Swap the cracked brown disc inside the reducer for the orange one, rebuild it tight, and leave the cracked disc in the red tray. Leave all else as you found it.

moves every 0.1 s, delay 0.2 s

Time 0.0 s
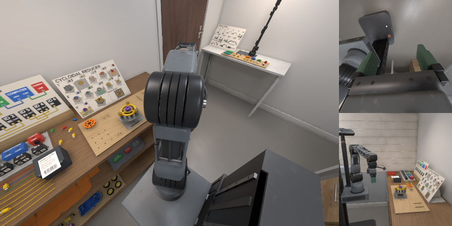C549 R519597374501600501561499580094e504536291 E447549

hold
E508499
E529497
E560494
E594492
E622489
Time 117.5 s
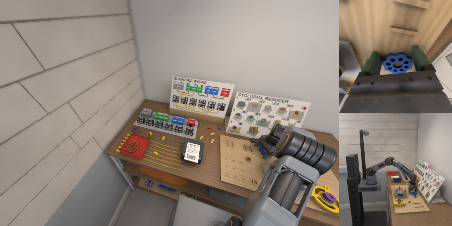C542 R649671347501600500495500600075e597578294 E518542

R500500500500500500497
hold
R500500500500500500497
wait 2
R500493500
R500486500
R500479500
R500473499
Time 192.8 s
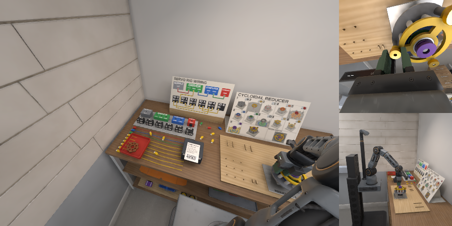C542 R633644306501600500595499469027e577546265 E518542

R510500530
R503500519
R495500497
R489500475
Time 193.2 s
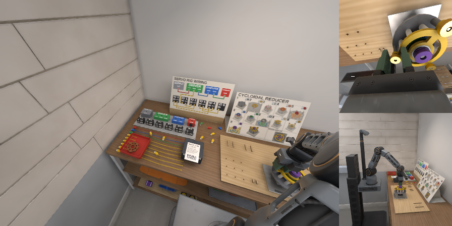C542 R636644312500600500595499469027e580548269 E518542

R491500470
R498499482
R506500504
R511500526
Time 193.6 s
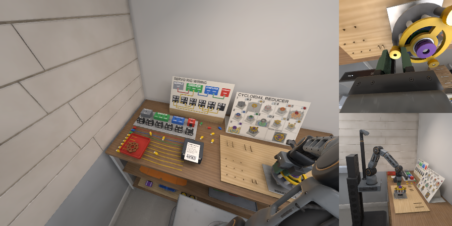C542 R633644305501600500595499469027e577545265 E518542

R511500530
R506500518
R501500505
R499500501
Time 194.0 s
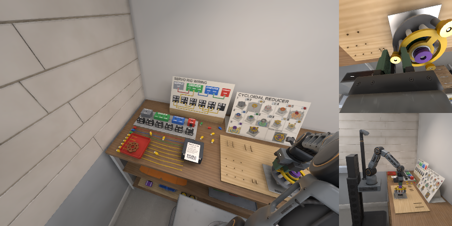C542 R636644312500600500595500469028e580548269 E518542

hold
hold
hold
R499500501
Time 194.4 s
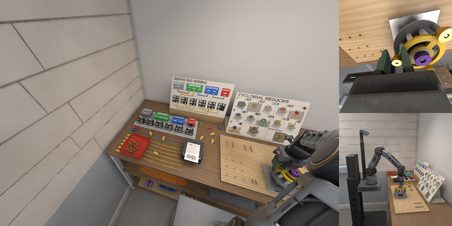C542 R636644314501600500595499469027e580548269 E518542

R496500498
R492500483
R490501469
R494500474
R502500492
